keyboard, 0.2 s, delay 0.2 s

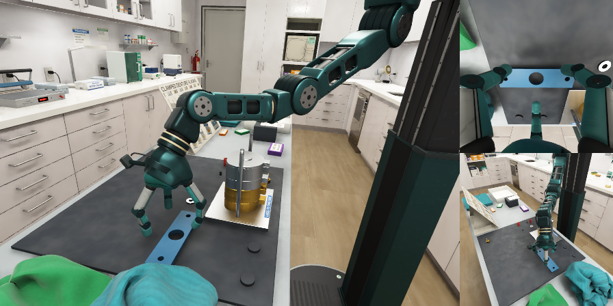R -110 339 447, 0 100 0, 68 0 73, 93, tips 0 -55 152, 48 28 152, -48 28 152. Base. Camera 1287, 2 38 93, 100 -5 0

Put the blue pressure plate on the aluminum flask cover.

-
